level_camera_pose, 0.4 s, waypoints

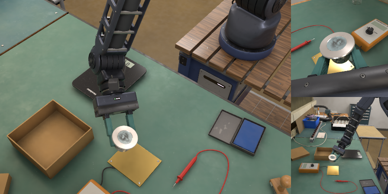R -57 699 427, 21 47 -85, -92 -20 -34, 45. Camera 1600, 0 77 63, 100 0 0
R486675357521547415408480466045

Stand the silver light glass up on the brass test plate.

R493689356505538408400496493035
